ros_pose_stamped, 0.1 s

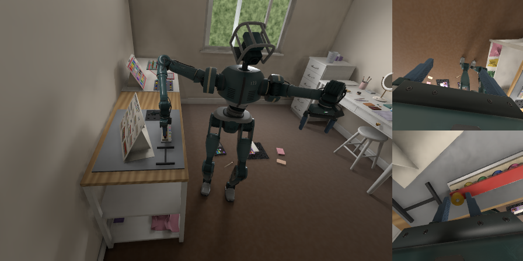R 263 -472 89, 0 0 -100, -100 -8 0, 38. L 478 327 400, 0 0 -100, 0 -100 0, 110. Base. Camera 1323 -168 906, -81 -7 -59, -14 99 7
right_pose: {position: {x: 0.2631, y: -0.4719, z: 0.0887}, orientation: {x: 0.735, y: -0.678, z: 0.001, w: 0.002}}
right_gripper: {position: 0.0377}
left_pose: {position: {x: 0.4783, y: 0.3274, z: 0.3998}, orientation: {x: 1.000, y: 0.000, z: 0.000, w: 0.000}}
left_gripper: {position: 0.1100}
base: {forward: 0.0000, left: 0.0000, turn_left: 0.000}

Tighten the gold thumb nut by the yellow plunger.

right_pose: {position: {x: 0.2631, y: -0.4719, z: 0.0947}, orientation: {x: 0.734, y: -0.679, z: 0.001, w: 0.002}}
right_gripper: {position: 0.0437}
base: {forward: 0.0001, left: 0.0000, turn_left: 0.000}
